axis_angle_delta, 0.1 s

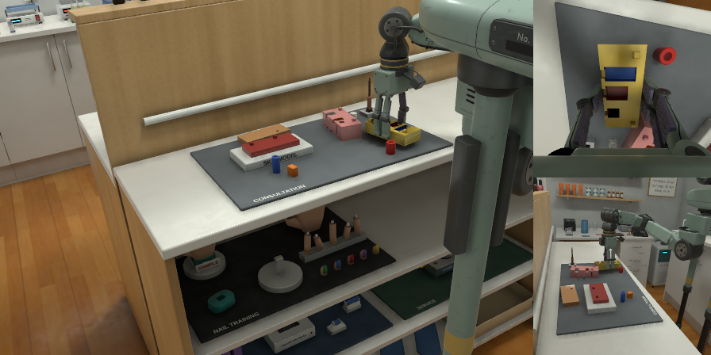R 643 -29 46, 0 0 -100, -32 95 0, 56. Base. Camera -405 555 525, 87 -21 -45, -28 -96 -8

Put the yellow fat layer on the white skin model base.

position: 0.2 1.1 3.8; rotation: 0.00 -0.01 -1.00 3.8; gripper: 4.8
base: 0.0 0.0 0.0
